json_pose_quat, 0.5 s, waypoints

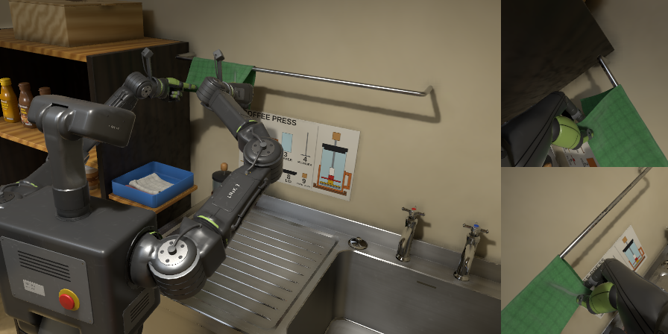R 718 -55 503, 81 52 -27, 52 -85 -8, 0, tips 14 38 125, 17 51 126, 7 45 63, -10 43 56, -22 42 51. L 753 126 487, 67 -73 -13, -69 -68 26, 0, tips 15 -35 125, 17 -47 124, 7 -45 63, -10 -43 56, -22 -42 51. Base. Camera -549 -565 832, 86 31 -40, 35 -93 4
{"right": {"position": [0.718, -0.055, 0.503], "rotation": [0.192, -0.773, -0.194, -0.573], "gripper": 0.000, "thumb": [0.014, 0.038, 0.125], "index": [0.017, 0.051, 0.126], "middle": [0.007, 0.045, 0.063], "ring": [-0.010, 0.043, 0.056], "little": [-0.022, 0.042, 0.051]}, "left": {"position": [0.753, 0.126, 0.487], "rotation": [0.341, 0.722, -0.208, 0.565], "gripper": 0.000, "thumb": [0.015, -0.035, 0.125], "index": [0.017, -0.047, 0.124], "middle": [0.007, -0.045, 0.063], "ring": [-0.010, -0.043, 0.056], "little": [-0.022, -0.042, 0.051]}, "base": [0.000, 0.000, 0.000]}

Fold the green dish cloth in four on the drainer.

{"right": {"position": [0.701, -0.054, 0.506], "rotation": [0.208, -0.772, -0.177, -0.573], "thumb": [0.017, 0.056, 0.119], "index": [0.020, 0.035, 0.119], "middle": [0.007, 0.044, 0.063], "ring": [-0.011, 0.043, 0.056], "little": [-0.021, 0.041, 0.051]}, "left": {"position": [0.735, 0.127, 0.496], "rotation": [0.333, 0.728, -0.224, 0.556], "thumb": [0.016, -0.054, 0.119], "index": [0.020, -0.033, 0.118], "ring": [-0.010, -0.044, 0.055], "little": [-0.021, -0.041, 0.051]}}
